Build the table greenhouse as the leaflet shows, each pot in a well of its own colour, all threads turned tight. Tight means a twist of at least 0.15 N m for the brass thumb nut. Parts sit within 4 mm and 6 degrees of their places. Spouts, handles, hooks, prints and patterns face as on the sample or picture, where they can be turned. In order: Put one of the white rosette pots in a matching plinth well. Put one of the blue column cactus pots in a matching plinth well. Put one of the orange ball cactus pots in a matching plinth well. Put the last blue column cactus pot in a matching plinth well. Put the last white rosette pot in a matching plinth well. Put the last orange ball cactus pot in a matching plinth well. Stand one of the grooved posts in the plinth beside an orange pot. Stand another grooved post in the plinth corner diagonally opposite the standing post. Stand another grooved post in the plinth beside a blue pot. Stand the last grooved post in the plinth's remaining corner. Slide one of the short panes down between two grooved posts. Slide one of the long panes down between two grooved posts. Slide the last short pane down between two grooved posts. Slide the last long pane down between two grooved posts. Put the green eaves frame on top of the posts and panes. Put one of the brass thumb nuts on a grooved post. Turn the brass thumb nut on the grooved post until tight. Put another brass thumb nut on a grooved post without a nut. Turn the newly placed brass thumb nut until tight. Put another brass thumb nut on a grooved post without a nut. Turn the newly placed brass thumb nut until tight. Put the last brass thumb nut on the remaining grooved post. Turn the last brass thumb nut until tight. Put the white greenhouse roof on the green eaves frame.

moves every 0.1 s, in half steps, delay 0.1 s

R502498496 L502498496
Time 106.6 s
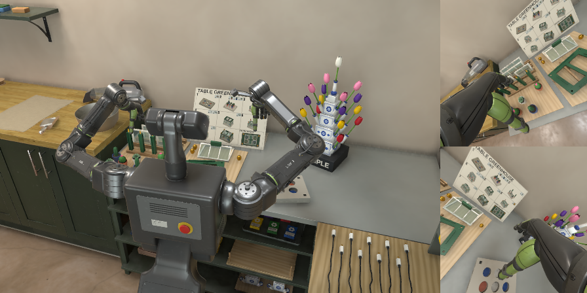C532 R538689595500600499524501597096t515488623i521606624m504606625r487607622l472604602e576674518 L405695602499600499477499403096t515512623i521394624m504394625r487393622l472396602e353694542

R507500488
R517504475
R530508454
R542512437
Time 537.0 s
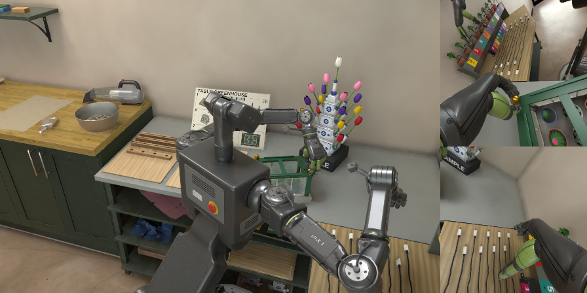C532 R629705472499600500574501567096t515488623i521606624m504606625r487607622l472604602e582685392 L591728560500600500490500599018t515469624i524437626m506436626r490459559l478459553e520688599

Re496496500 L498498499500608500500e584474405
L496498498500574500500
L496496500503532499500
hold
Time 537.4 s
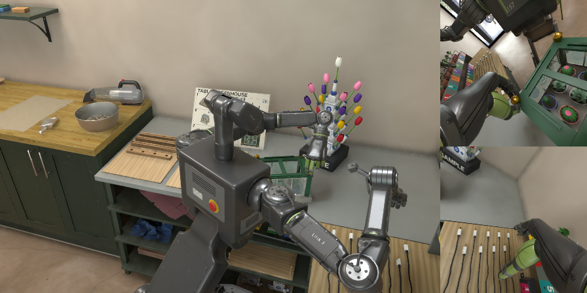C532 R629705471499600500574501567096t515488623i521606624m504606625r487607622l472604602e581685392 L591728559500600499542501591018t516470625i524438626m506437625r490459559l478459553e532685586

Li500501499m500502499r500499500
Lt499495499l501500501
Lr500500501
L498496499500496500500t499497499i500501500m500501499
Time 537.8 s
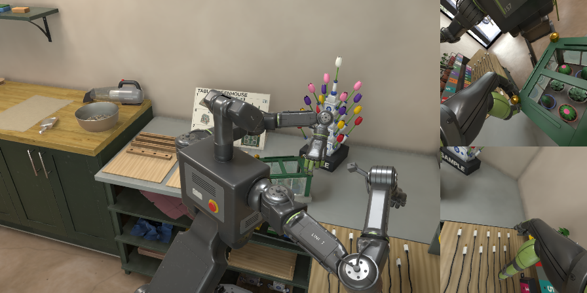C532 R629705472499600500574501567096t515488623i521606624m504606625r487607622l472604602e581685392 L591728560500600500542500591018t516469625i524437625m506436625r490458559l479459554e532685586

L499496502500492500500t500499500m500501500r500500499l500500499
L499498502500474500500t500502500i500498500m500499500r500500499e482496521
Re500504500 L497498501502436501500t500504500i500496500m500496500
L496496500502404501500t500505500i500495500m500495500
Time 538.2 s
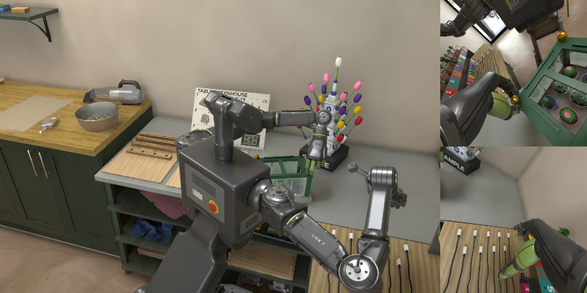C532 R629705471499600500574501567096t515488623i521606624m504606625r487607622l472604602e582686392 L592728560499600501519499598022t515472625i524435625m506435625r490458559l478459553e527684592

L496494500499390497500m500497500r500500501l500500501
L496498500499392497500t500502500r500500502l500501503
L496498498498400499500l500501504e429464548
L497498497498408499500r500500502l501501504e444436529
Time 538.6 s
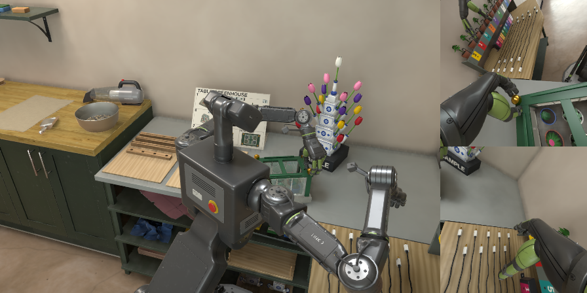C532 R628705472499600500574501567096t515488623i521606624m504606625r487607622l472604602e582685392 L591728560499600501452499588029t515475625i524432625m506431625r490459560l478460555e514683605

L497496497499416497500r500500502l501501503
L496498498499424497500r500500502l500500502
L498496499498428499500r500500502
L498498499498428499500r500500502l500500501
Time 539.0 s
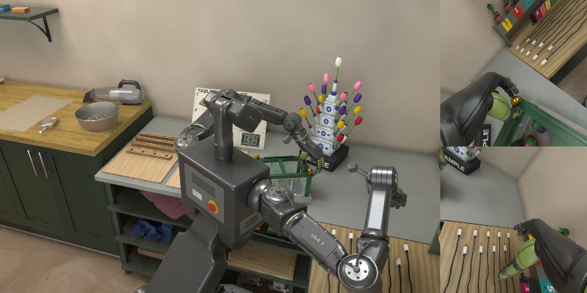C532 R629705471499600500574501567096t515488623i521606624m504606625r487607622l472604602e582685392 L591728559500600501408499539029t515475625i524432625m506431625r490459563l478461559e504666607

L497498497498430499500e509458478
L496498498498428499500r500500502e519496486
L497498501500416500500r500501501e535516484
L499498502500402500500r500501501
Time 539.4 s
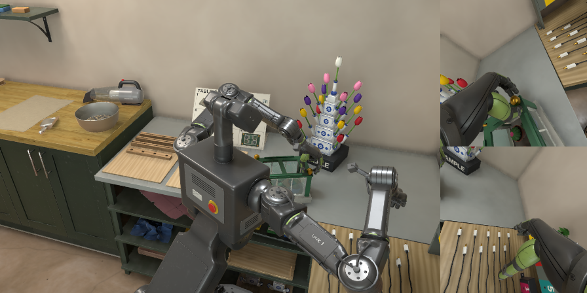C532 R629705471499600500574501567096t515488623i521606624m504606625r487607622l472604602e582685392 L590728559499600500400499493029t515475625i524432625m506431625r490459565l478461560e506661604

L500498500498392499500
L500496500500390500500e572482428
L498498499500390500500
L498498499500390500500e569516429
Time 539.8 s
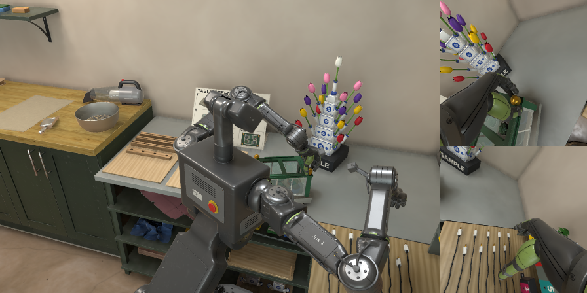C532 R629705471499600500574501567096t515488623i521606624m504606625r487607622l472604602e582685392 L591728559500600500442500418029t515475625i524432625m506431625r490460566l478461560e522660591

L498498499500390500500e569556440
L497498501499392502500
L496502500499422502500
L496500498499466502500
